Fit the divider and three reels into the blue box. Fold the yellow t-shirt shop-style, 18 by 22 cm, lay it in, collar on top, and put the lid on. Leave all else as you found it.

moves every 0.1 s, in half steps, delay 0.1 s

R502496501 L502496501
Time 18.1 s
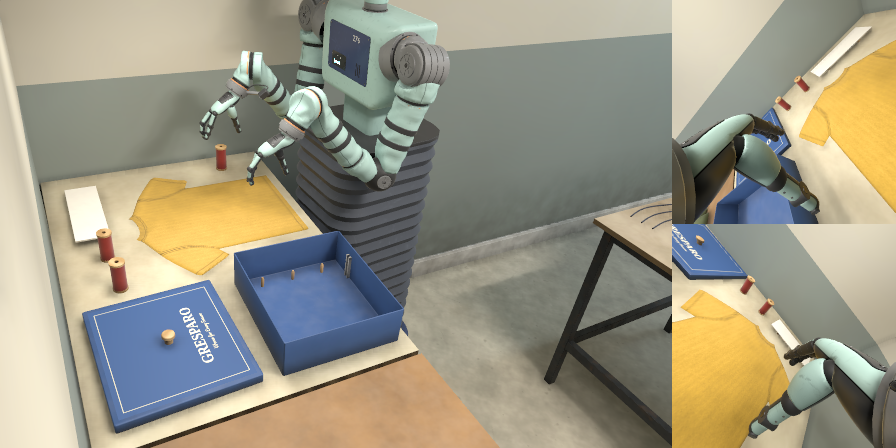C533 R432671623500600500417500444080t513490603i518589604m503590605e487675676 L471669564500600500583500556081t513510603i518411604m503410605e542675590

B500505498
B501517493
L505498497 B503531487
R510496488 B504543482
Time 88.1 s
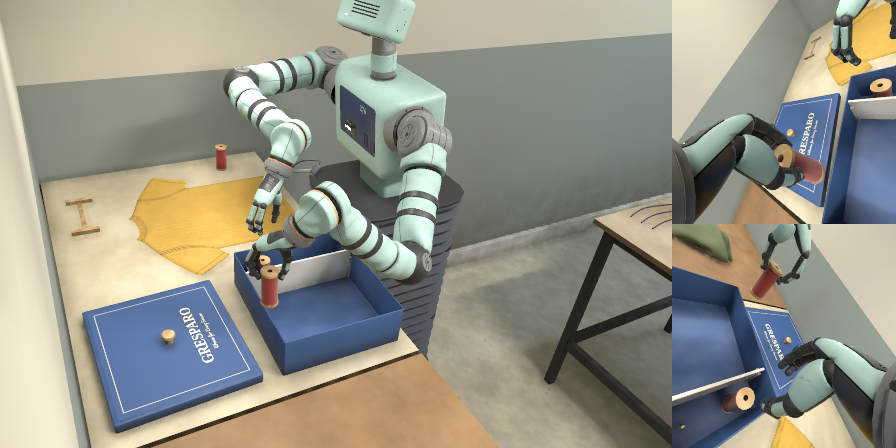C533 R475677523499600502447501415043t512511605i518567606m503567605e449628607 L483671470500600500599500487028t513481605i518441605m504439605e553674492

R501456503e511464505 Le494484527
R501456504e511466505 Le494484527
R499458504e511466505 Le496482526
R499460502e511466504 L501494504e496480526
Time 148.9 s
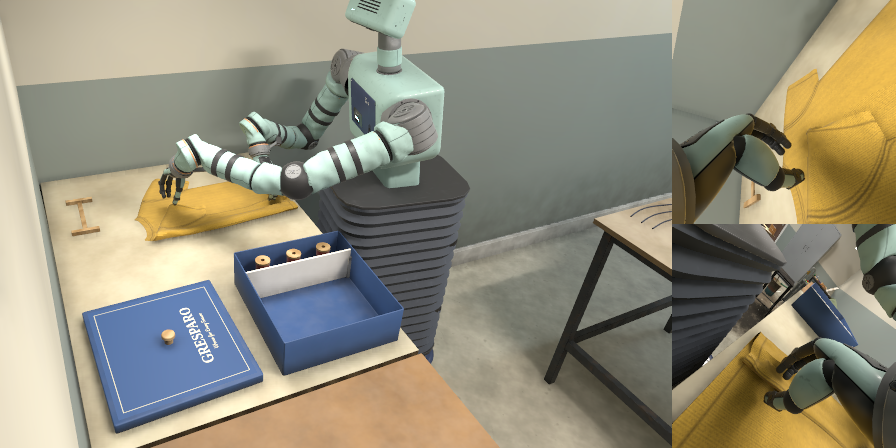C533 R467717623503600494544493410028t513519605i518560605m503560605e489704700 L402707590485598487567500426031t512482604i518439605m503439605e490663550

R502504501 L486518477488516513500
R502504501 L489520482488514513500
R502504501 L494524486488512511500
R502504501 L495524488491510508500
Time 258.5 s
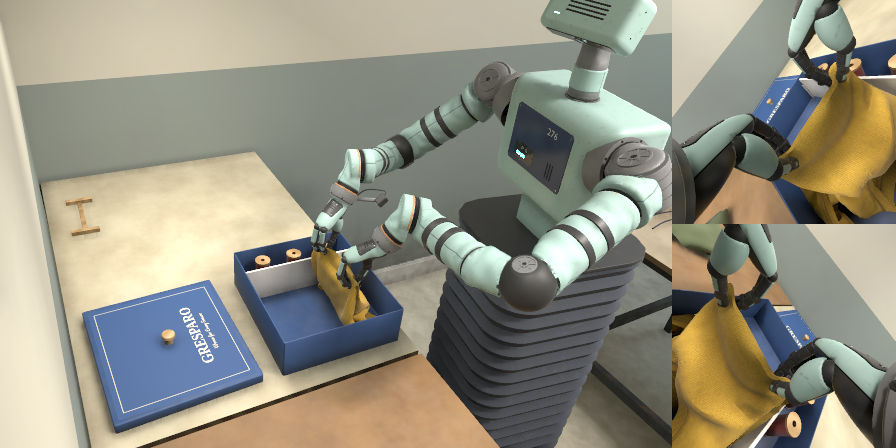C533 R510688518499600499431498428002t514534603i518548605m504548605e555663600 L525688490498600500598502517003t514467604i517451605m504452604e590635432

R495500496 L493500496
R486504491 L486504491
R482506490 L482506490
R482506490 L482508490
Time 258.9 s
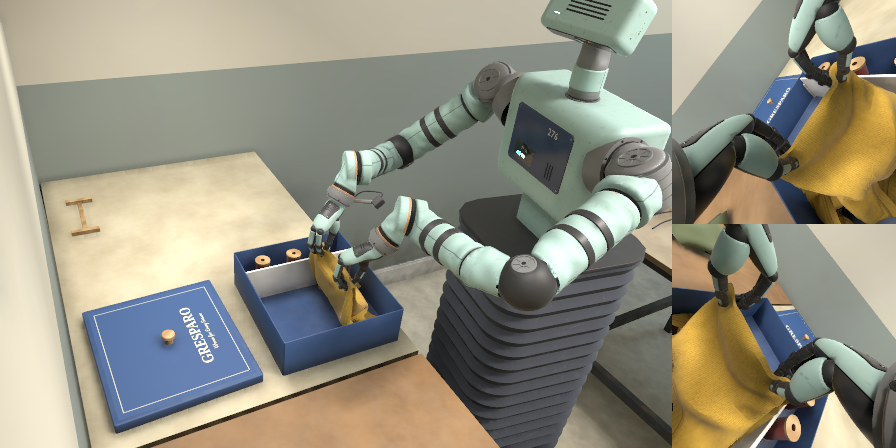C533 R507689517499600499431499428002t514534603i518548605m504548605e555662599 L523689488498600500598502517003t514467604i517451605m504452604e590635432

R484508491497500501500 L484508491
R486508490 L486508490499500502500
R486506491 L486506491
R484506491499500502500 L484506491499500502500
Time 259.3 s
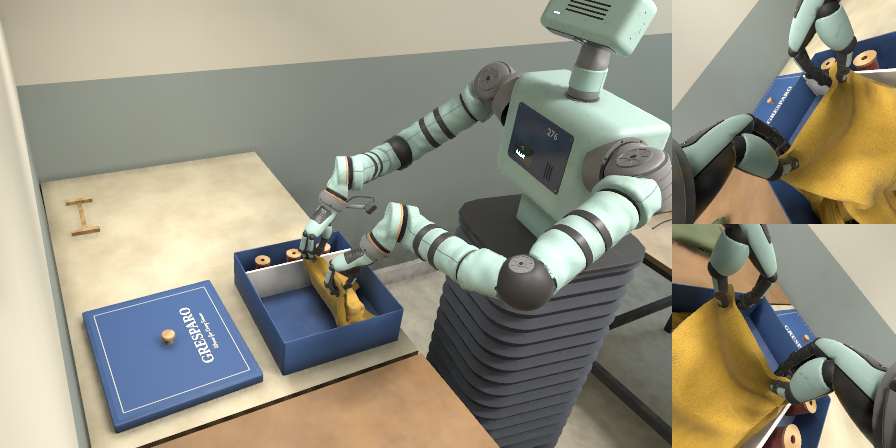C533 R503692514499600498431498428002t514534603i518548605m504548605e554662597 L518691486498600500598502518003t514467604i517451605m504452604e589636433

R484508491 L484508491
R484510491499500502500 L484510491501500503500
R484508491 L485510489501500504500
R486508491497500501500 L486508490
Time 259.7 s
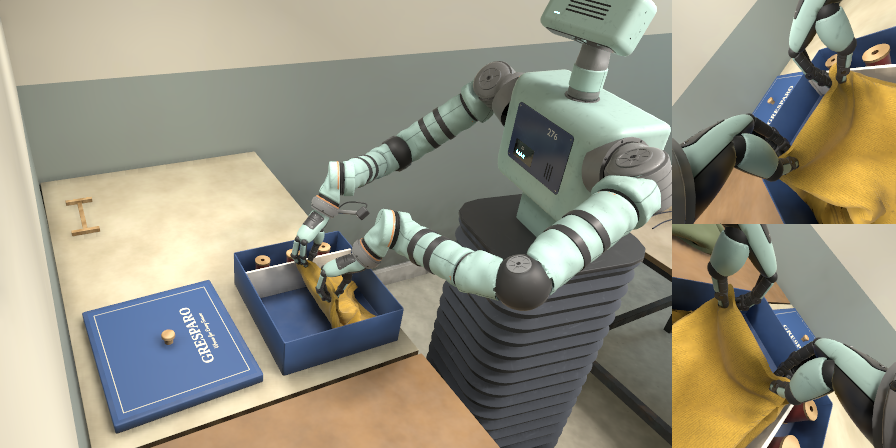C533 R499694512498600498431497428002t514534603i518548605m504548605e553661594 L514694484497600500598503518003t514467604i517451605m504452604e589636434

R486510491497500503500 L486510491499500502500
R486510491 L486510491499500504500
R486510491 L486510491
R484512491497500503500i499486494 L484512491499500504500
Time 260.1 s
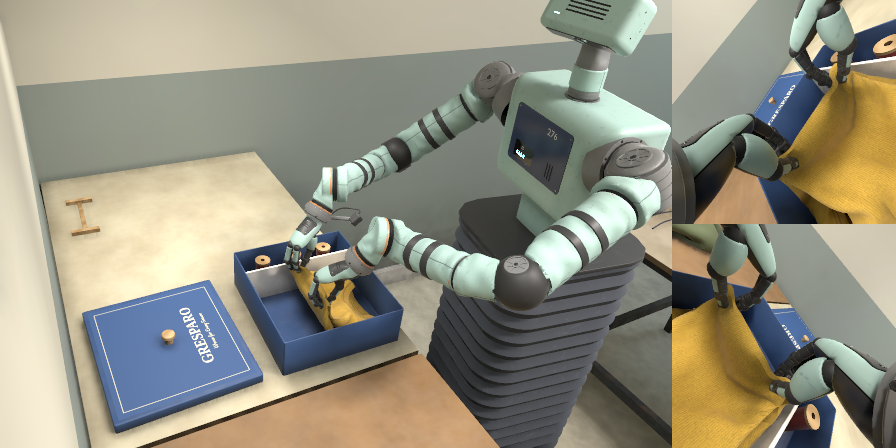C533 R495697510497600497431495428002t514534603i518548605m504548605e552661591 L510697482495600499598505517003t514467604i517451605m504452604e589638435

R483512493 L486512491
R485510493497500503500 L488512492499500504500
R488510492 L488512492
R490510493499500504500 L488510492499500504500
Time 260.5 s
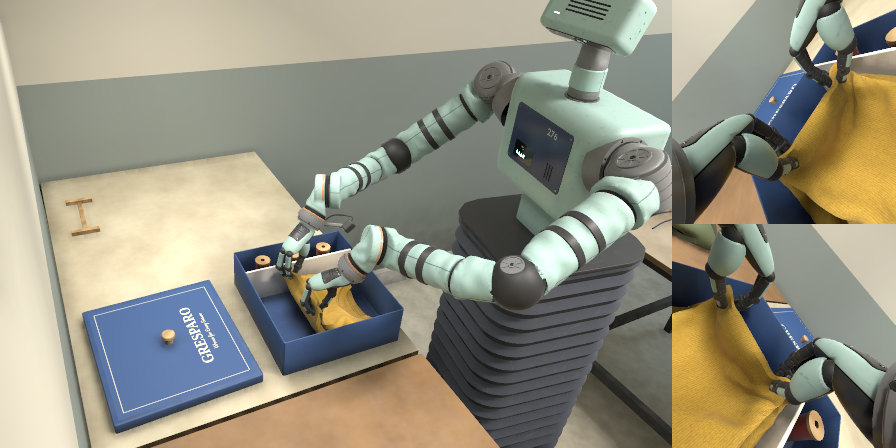C533 R491700508495600495431493428002t514534603i518548605m504548605e552660588 L507701480493600499598507517003t514467604i517451605m504452604e588639437

R489510495497502503500 L488510492
R487510494497502503500 L490510493501500504500
R488510492497500503500 L489510495e495500509
R490510493 L489510495499500504500
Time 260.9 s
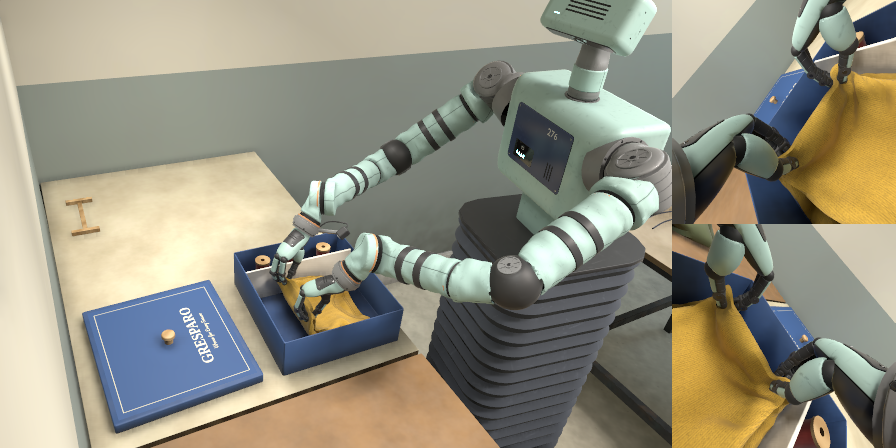C533 R488703507493600493431490429002t514534603i518548605m504548605e551660586 L504703478491600499598510517003t514467604i517451605m504452604e588640439

R491510495499500504500 L490510493498500506500
R491510495497500503500 L492512493
R491510495497500503500 L491510495499500504500
R493510496 L493508496
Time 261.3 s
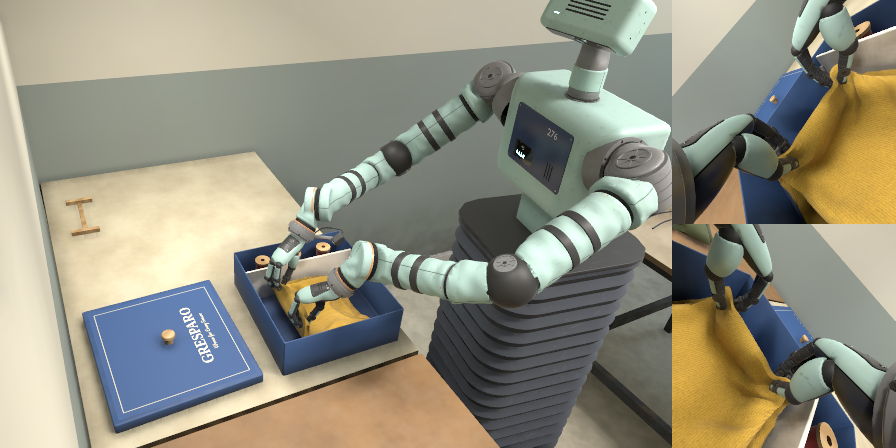C533 R486706505492599491431488429002t514534603i518548605m504548605e551659583 L501706477488599498598512517003t514467604i517451605m504452604e587641441

R495508496 L493508496499500502500
R495506496499500502500 L495508496499500502500
R495508496 L497508497
R497508497 L497506497
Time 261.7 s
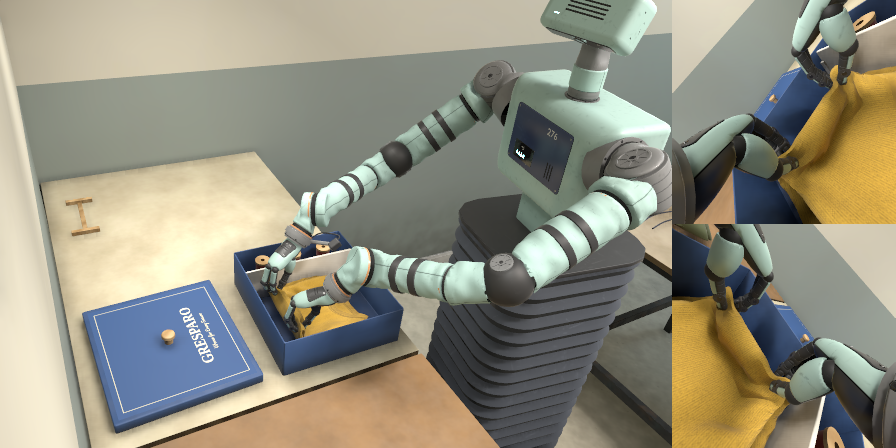C533 R484709504490599491431487429002t514534603i518548605m504548605e551659581 L499709476487599498598514517003t514467604i517451605m504452604e587642443

R499504497 L499506497
R498504499 L499506497
R498504499 L498504499
R500504500 L500504500
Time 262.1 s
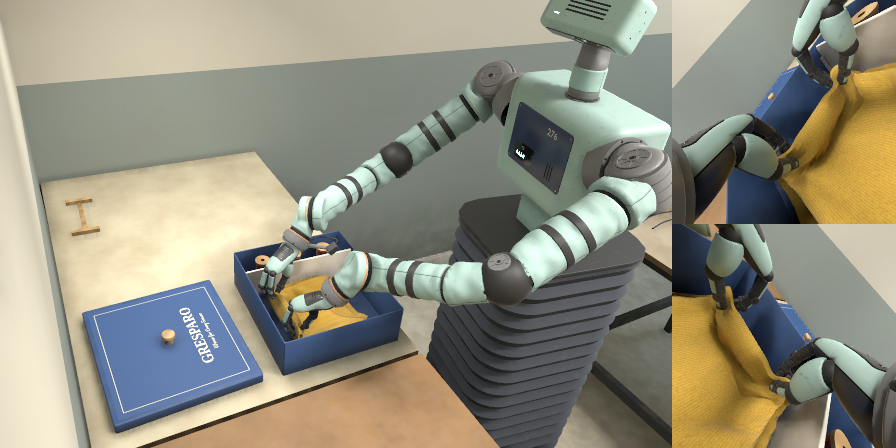C533 R482712503490599491431486429002t514534603i518548605m504548605e550658579 L497712475486599498598514517003t514467604i517451605m504452604e586643445

hold
hold
hold
R503496503t501516493i499488495 L506496500t501484493i500512495m500505498
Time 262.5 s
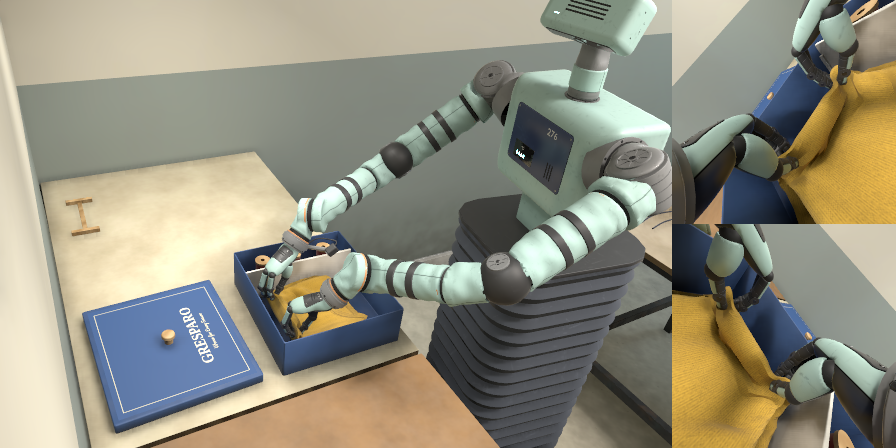C533 R482712503490599491431486429002t514534603i518548605m504548605e550658578 L497712475486599498598514517003t514467604i517451605m504452604e586644445

R506496506t500507498i499494498m500498499 L508496500t500492497i500506498m500502499
R506496506t499493501i500506500m499506500 L508498502t499506500i500496500m500494500
R507496504i500503500m499503500 L508498502t498506501i500497500m500497500
R507498504t498487501i500509500m500508500 L510496501t498512501i500492500m500491500
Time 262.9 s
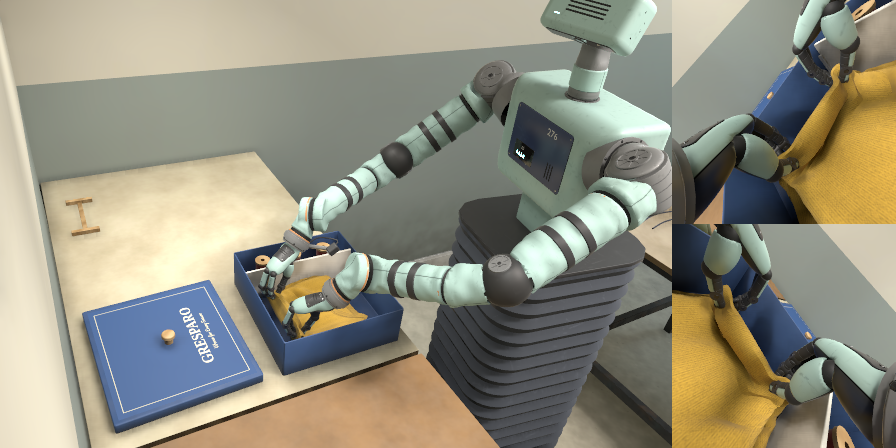C533 R483712504490599491431486429007t514531604i517550605m504551605e551659579 L498712475486599497598514517008t514470604i518449605m504449605e587644445

R506498506t499494500i500503500m500502500 L510496501t499507501i500496501m500497501
R507496504t500492500i500507500m500506500 Lt500509500i500493500m500493500
Rt500493500i500508500m500507500 L504496501t500507500i500493500m500493500
R504494501 L504494501m500494500
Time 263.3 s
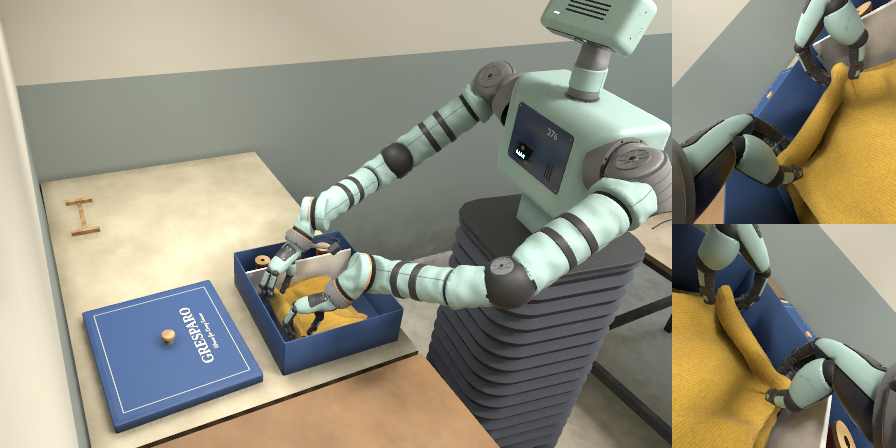C533 R484712505490599491431486429023t513521604i517557605m503557605e551659581 L500712475486599498597514517025t513480605i518442605m504442605e587644444

R502490501 L502490501i500497500
R502484501t500498500 L502484501
R502476501 L502478501
R504470501 L502470501
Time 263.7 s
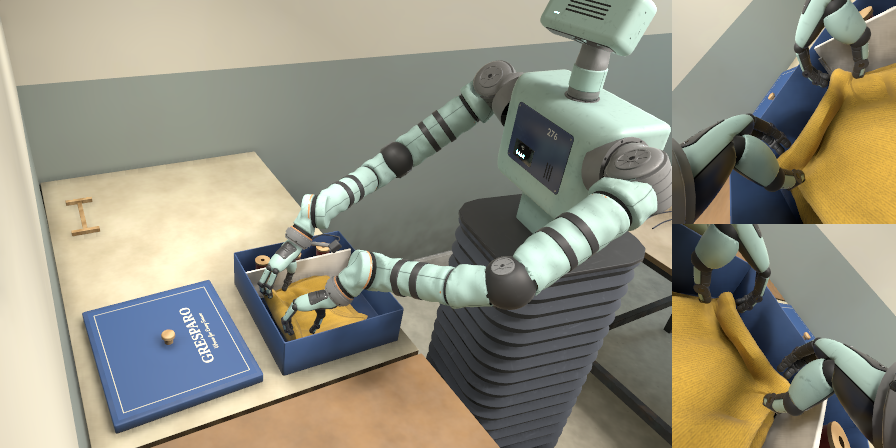C533 R484710505490599491431486429033t512516604i517563605m503562605e551659581 L500710475486599497597514517034t512484604i518437605m504437605e588644443

R504464501 L504464501e496480486
R504470501498498499500 L504470499500504500500
R504476501498496499500 L504476501500506500500
R504476501500496500500 L504476501500508500500
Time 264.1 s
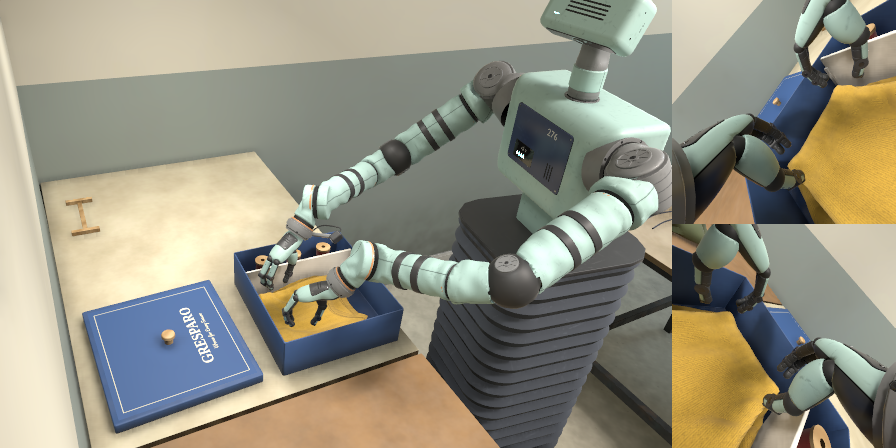C533 R484704505490599490432486428034t512516604i517563605m503562605e550659583 L500704476486599498598514515034t512484604i518437605m504437605e587640440

R506476502500494500500 L506476502500510500500
R510474503500494500500 L510474503500512500500
R513472506500494500500 L513472506500514500500
R517470507500492500500 L516470509500514500500
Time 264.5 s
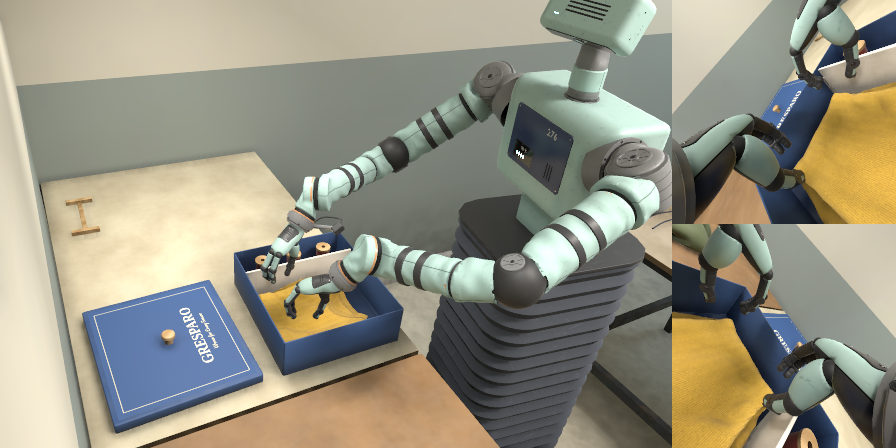C533 R485699506491599490435486425034t512516604i517563605m503562605e549658585 L501699476486599499599514507034t512484604i518437605m504437605e588637436

R520470508500492500500 L520470508502514501500
R526470512500492500500 L526472512502514501500
R529472513500492500500 L529472515500516500500
R533474514501492498500 L531474516501516498500
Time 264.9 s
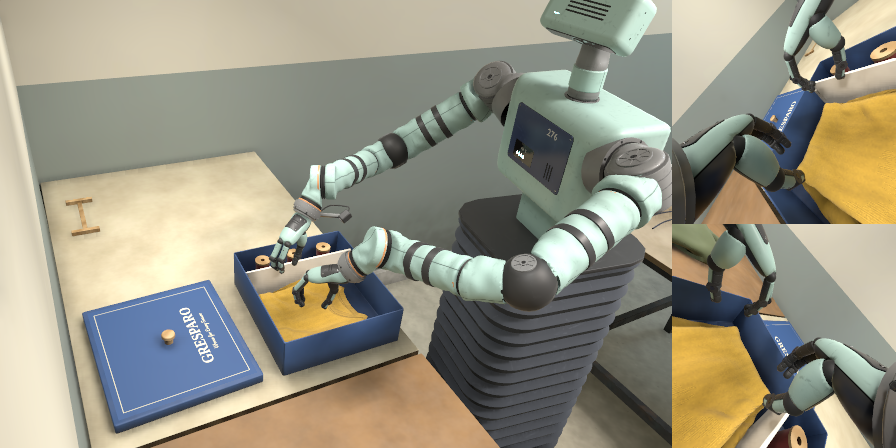C533 R489694507491599489439486422034t512516604i517563605m503562605e549658590 L505694478485599501599515498034t512484604i518437605m504437605e590634431

R535476517501494498500 L533476516501514498500e506478481
R537478516500494500500 L536478518500514500500e507480483
R537480516500492500500 L536480518500514500500
R536482518501492498500 L536482518501512498500
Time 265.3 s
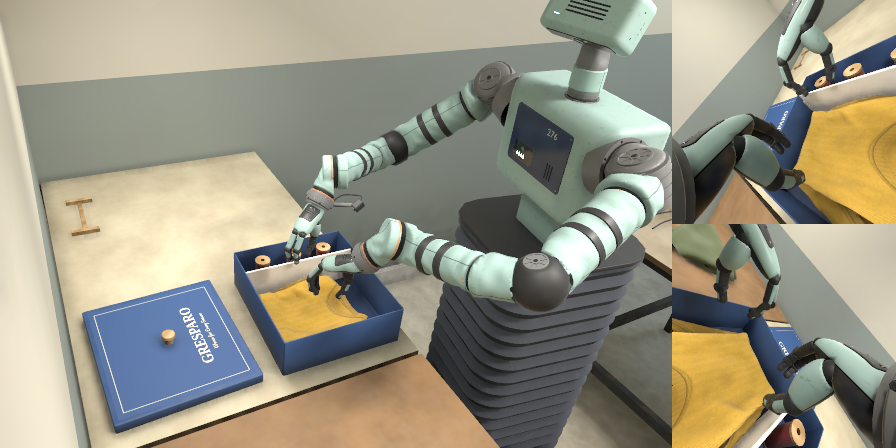C533 R497688511491599489444486419034t512516604i517563605m503562605e551658597 L513688482485599502598515485034t512484604i518437605m504437605e592630426

R536488518501494498500 L536486520501510498500
R531488514500496500500 L531488516500510500500
R528490511500496500500 L525490514500508500500
R517492507 L516492509
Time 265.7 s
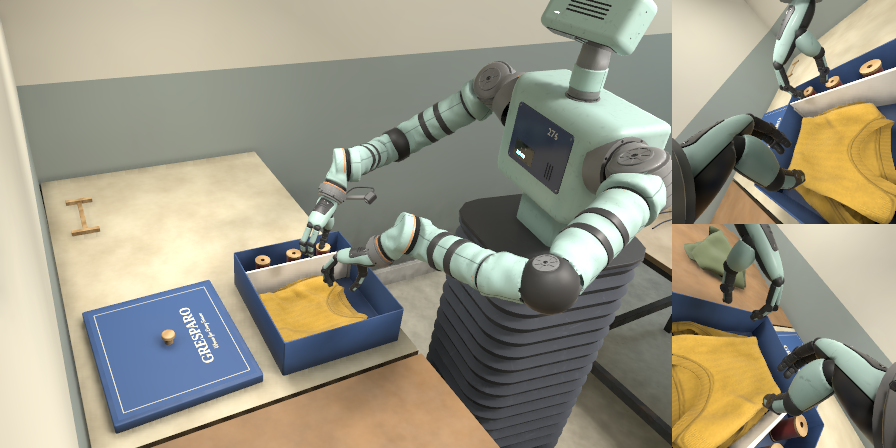C533 R504686514492599489447486416034t512516604i517563605m503562605e553659603 L519686486486599503596515478034t512484604i518437605m504437605e594628424

hold
hold
hold
R504496493499502497500t500499500i500501500m500502500 L507490492500498500500
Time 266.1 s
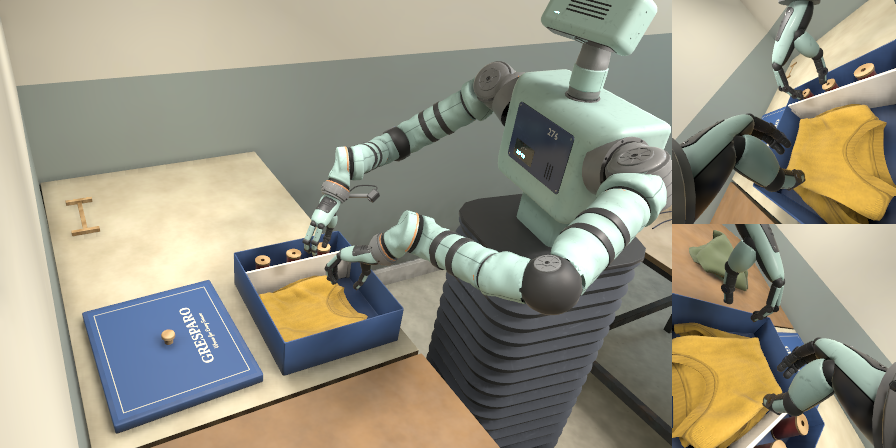C533 R506686515492599488448486416034t512516604i517563605m503562605e553659604 L521686487486599503596514477034t512484604i518437605m504437605e595628423

R506494487499506497500t500497500i500503500m500503500 L511482485500496500500t500501500i500499500m500499500
R507494485499508497500 L512478481500494500500
R510494482499508497500t500497500m500502500 L515476478500494500500t500502500i500498500m500498500
R510494480499508497500t500497500i500502500m500503500 L518476474500492500500m500499500
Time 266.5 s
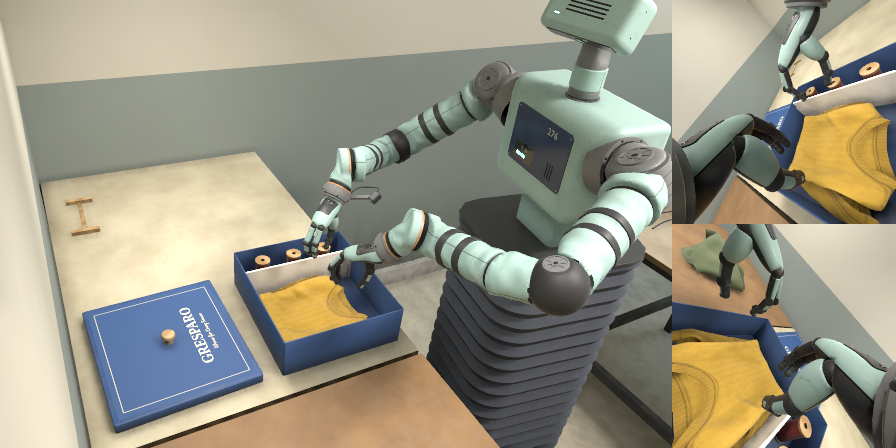C533 R507685512494599488444486419039t512514604i518565605m503565605e553660602 L523682483486599503597514480035t512484604i518437605m504436605e597626421

R509494478499510496500i500502500 L519474472500490500500t500502500i500498500m500499500
R510494474497512495500t500496500i500504500m500504500 L520470469500490500500i500499500m500499500
R512494474497512495500t500498500i500502500m500502500 L521468467500490500500t501502500i500499500m500498500
R513494471497512495500t501496500i500504500m500504500 L525468466500490500500i500499500
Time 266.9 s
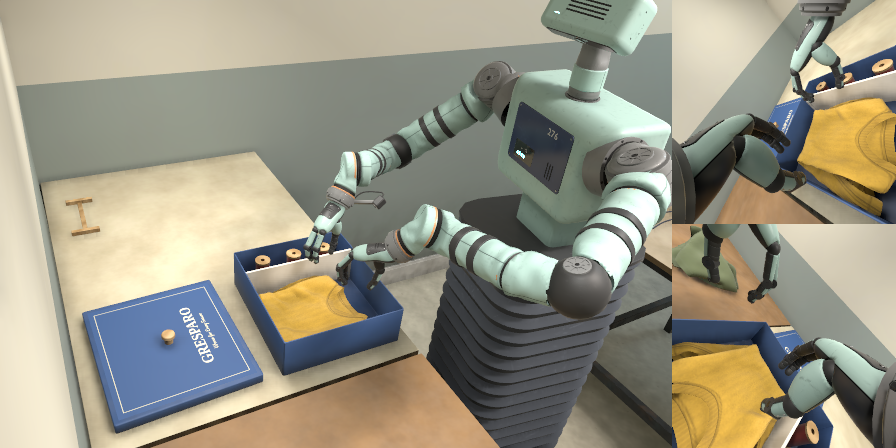C533 R508685508496599487438487423044t512511604i518568605m503568605e553661597 L526677477486599502598514486038t512486604i518435605m504435605e601623416

R514494469497512495500t501498500i500502500m500502500 L526468462500490500500t500502500i500498500m500498500e526470477
R516496467499512496500t500495500i500505500m500505500 L527468460500488500500
R517498465497514495500t500498500i500502500m500502500 L529470461501488498500t500502500i500498500m500498500
R515498465497514495500t500494500i500506500m500506500 L529468461499490497500m500499500
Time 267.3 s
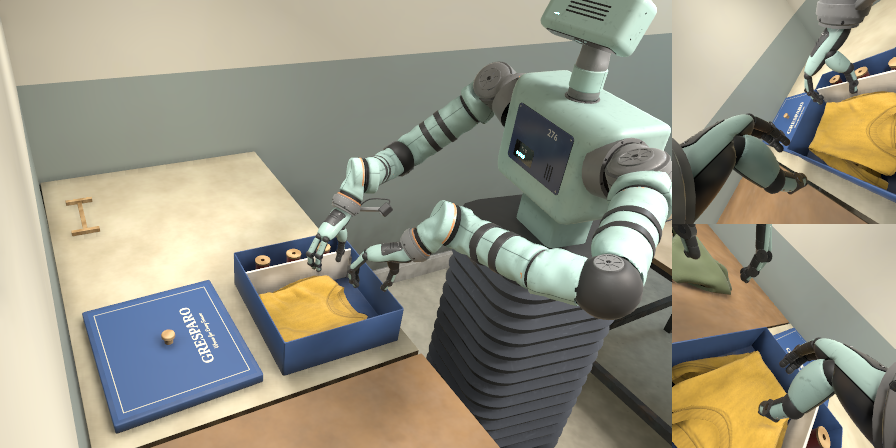C533 R512684499499599486429489430053t513507604i518572605m503573605e554663590 L532670467485599501599515496042t513488604i518433605m504433605e608617410

R517500465497514495500t500498500i500502500m500502500 L530468459498490499500t500502500i500498500m500498500
R518504464497514495500t500493500i500506500m500506500 L530470459500488500500m500499500
R518506464497514495500t500497500i500502500m500502500 L528472463500490500500t500502500m500499500
R517508465498516493500t500493500i500507500m500507500 L528474465500490500500i500499500m500499500
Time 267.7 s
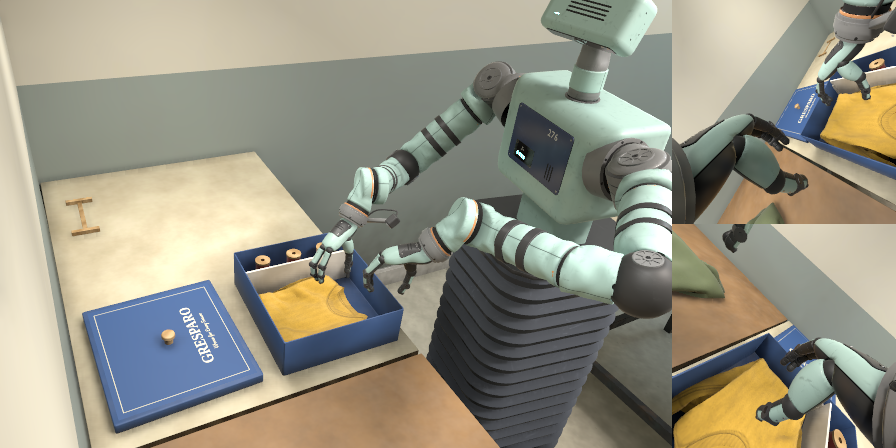C533 R514685492502599484422491438061t513503605i518576605m503576605e556664581 L538664459486599500599514503046t513490604i518431605m503431605e617611405

R516510467498516493500t500498500i500502500m500502500e508498467 L527476467500490500500i500499500
R514512469495514494500t500493500i500506500m500507500e497490476 L525478468498492499500t500501500i500499500m500499500
R513516473495514494500t500497500i500502500m500503500e491486481 L522480471499494497500t500501500i500499500m500499500
R514518475497514495500t500494499i500506499m500507500e491486481 L520482477501494498500m500499500
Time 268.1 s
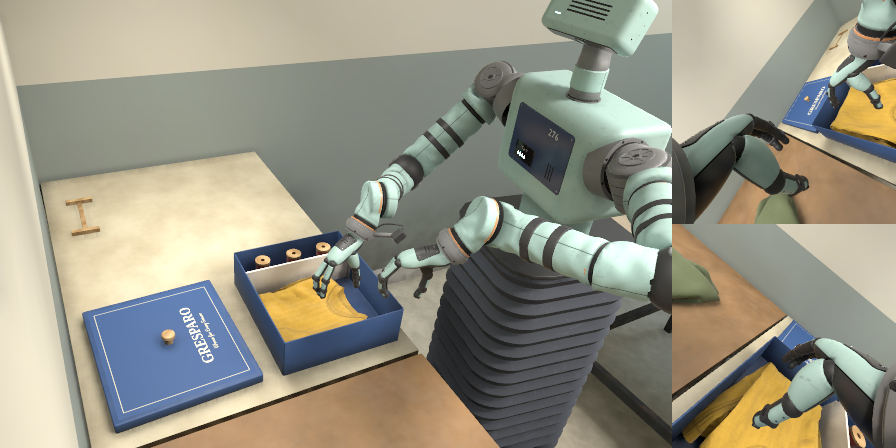C533 R518689483505598481414495449076t512495605i518584605m503583605e557664574 L544659450486599499598514510048t512491605i518430605m503430605e626606402

R513520477497514495500t500498500i500503500m500503500e493488481 L517484480500494500500
R511524478497510495500t500496499i500505499m500505500e500494481 L512490489
R510524482499506497500
R509526486498504499500m500502500
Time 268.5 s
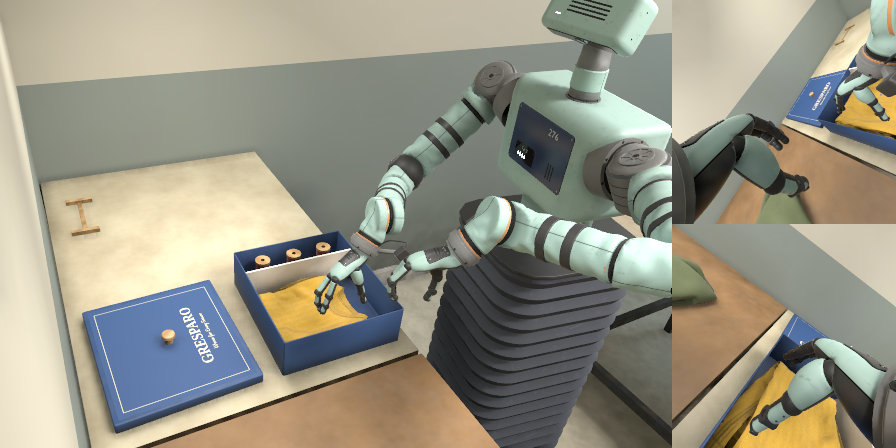C533 R520694478507598479410497456080t512492604i518588605m503588605e556662569 L547657446486599498598514514049t512491605i518430605m503430605e631602401

R507528490
R507528492500500500500
R506528494
R503528497
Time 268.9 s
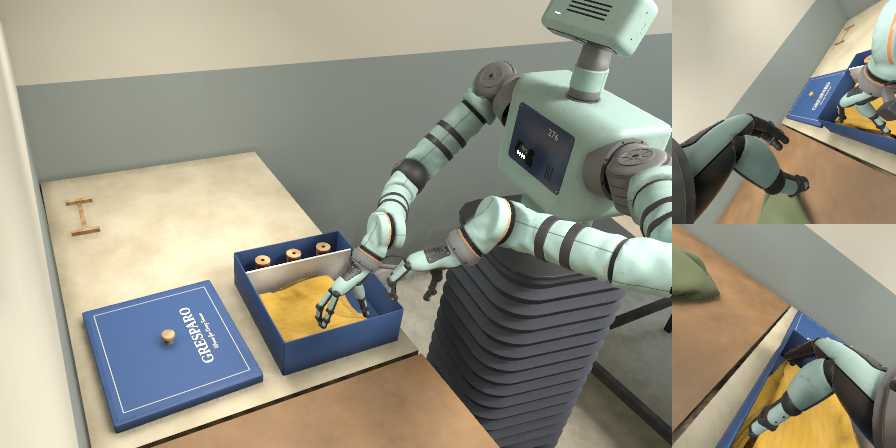C533 R522701474507598479409498458080t512490603i518589604m503590605e559663566 L547657446486599498598514514049t512491605i518430605m503430605e631602401

R503526499
R503524499
R502520501
R501512503
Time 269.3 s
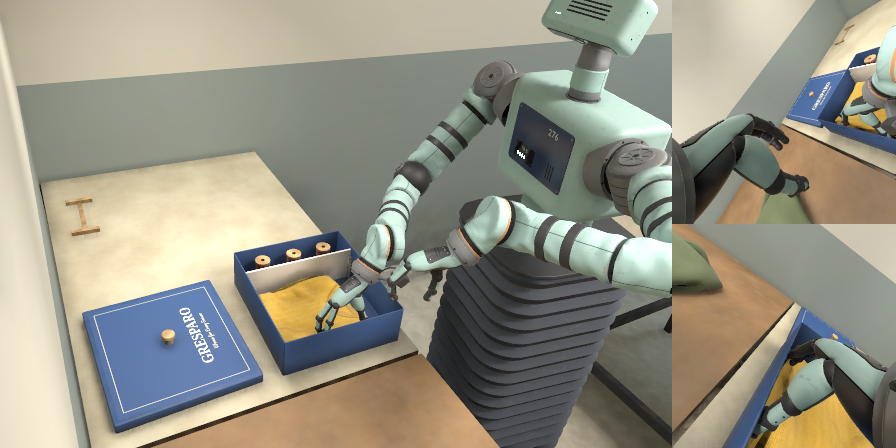C533 R522708473507598479409498458080t512490603i518589604m503590605e560663565 L547657446486599498598514514049t512491605i518430605m503430605e631602401

hold
hold
hold
hold
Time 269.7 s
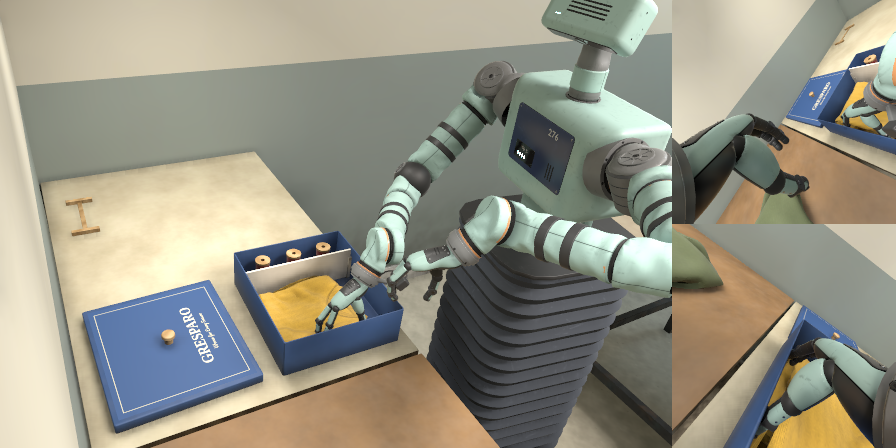C533 R522709473507598479409497458080t512490603i518589604m503590605e560664565 L547657446486599498598514514049t512491605i518430605m503430605e631602401

hold
R501496504 L499496504
hold
hold
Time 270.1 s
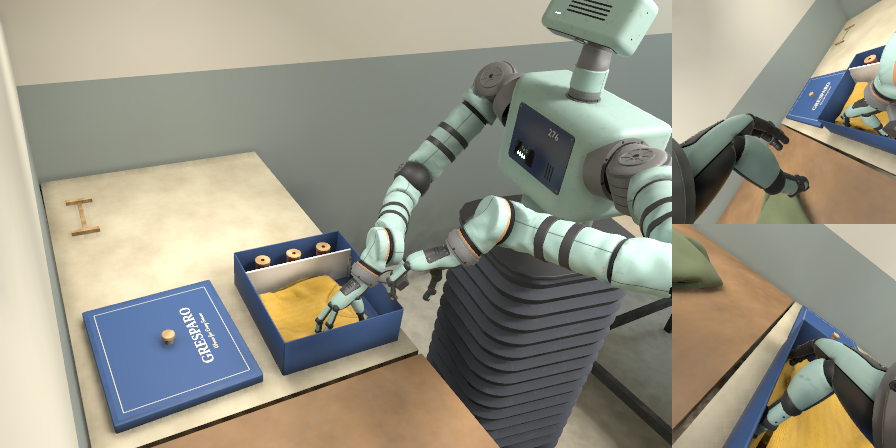C533 R522709473507598479409497458080t512490603i518589604m503590605e560664565 L547657446486599498598514514049t512491605i518430605m503430605e631602401

hold
R501498503
R501504503
R501508503
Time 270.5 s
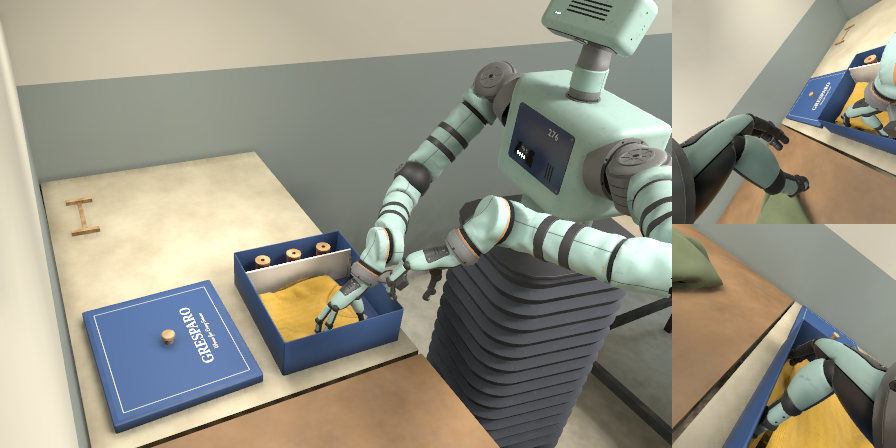C533 R522709473507598479409497458080t512490603i518589604m503590605e560664565 L547657446486599498598514514049t512491605i518430605m503430605e631602401

R501508504
R501508504
R501508504
R501508503
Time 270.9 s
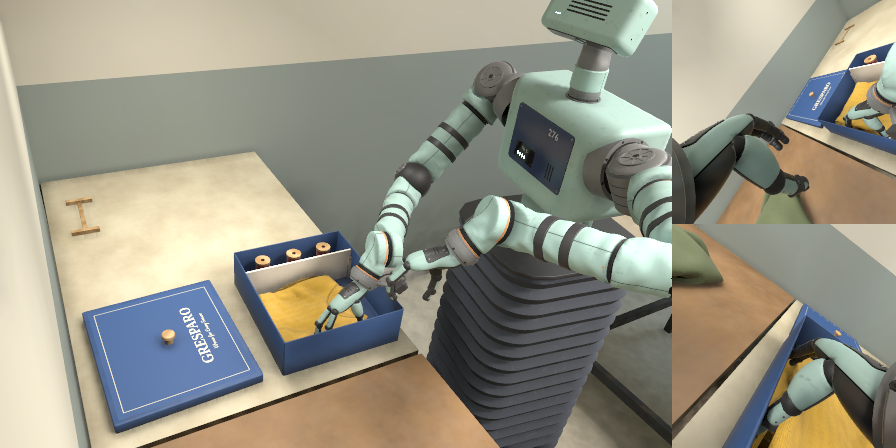C533 R522712474507598479409497458080t512490603i518589604m503590605e561664565 L547657446486599498598514514049t512491605i518430605m503430605e631602401

R501508503
R501506503
R501506503
R501508504
